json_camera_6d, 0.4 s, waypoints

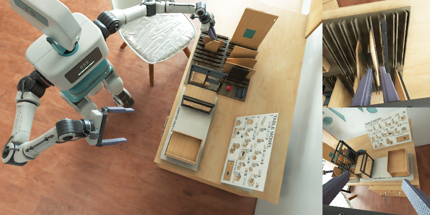R -147 76 1009, 72 0 69, -26 93 27, 128. L 353 -464 1577, 48 42 77, 32 -90 29, 19. Base. Camera 1482, -1 -31 -95
{"right": {"position": [-0.147, 0.076, 1.009], "rotation": [0.639, 0.377, -0.670, -0.260, 0.926, 0.273], "gripper": 0.128}, "left": {"position": [0.353, -0.464, 1.577], "rotation": [-0.815, -0.106, 0.569, 0.321, -0.901, 0.292], "gripper": 0.019}, "base": [0.000, 0.000, 0.000]}

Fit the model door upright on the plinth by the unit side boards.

{"right": {"position": [-0.147, 0.076, 1.009], "rotation": [0.639, 0.377, -0.670, -0.260, 0.926, 0.273], "gripper": 0.128}, "left": {"position": [0.353, -0.464, 1.577], "rotation": [-0.811, -0.105, 0.575, 0.320, -0.902, 0.288], "gripper": 0.003}, "base": [0.000, 0.000, 0.000]}
